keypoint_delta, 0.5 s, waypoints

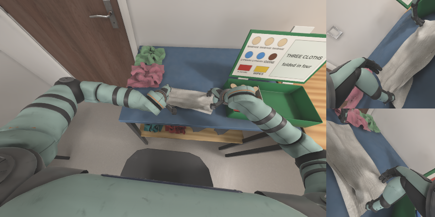R 242 491 303, 0 100 2, -6 -2 100, 62, tips 13 -1 104, 18 74 105, 3 74 105. L 14 482 325, 7 97 23, -28 24 -93, 63, tips 12 -1 104, 17 -77 105, 3 -76 105. Base. Head 6 54. Camera 1340, -1 88 47, 100 1 0

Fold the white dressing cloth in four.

R500484500499500505500500496t500505500i500500500m500500500 L500484500501500504499502495t501499500i500499500m500500500 B500500500
